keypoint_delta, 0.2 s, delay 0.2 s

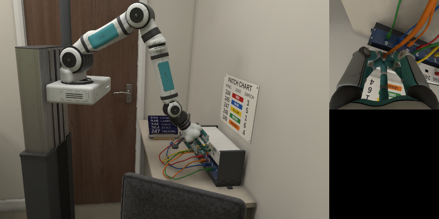R 210 491 1093, 64 76 7, 31 -34 89, 9, tips 0 -18 145, 16 2 143, 5 8 140, -7 8 141, -9 -5 140. Base. Camera 651, 1 27 96, 100 -5 0

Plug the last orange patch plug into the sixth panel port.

R503502501504495508499501491t500507497i488497495m498497498r503497498l502502499 B500500500
